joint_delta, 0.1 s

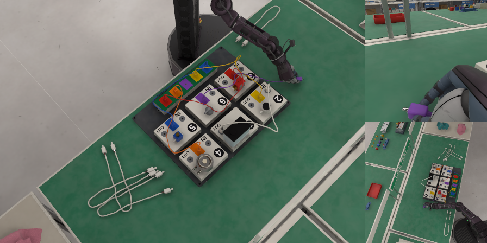R joints 2 51 2 61 24 -26 92, 462 -605 23, 65 10 -75, 16 -99 0, 4, tips 13 27 104, 13 51 105, 6 37 55, -8 33 50, -18 33 45. Torso joints 734. Base. Camera 162 -1563 1486, -11 43 -90, 99 13 -5

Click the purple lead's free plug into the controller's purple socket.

R408605500623595435488496t501511497i502489496m500500499r499500498l500500499 B500500500
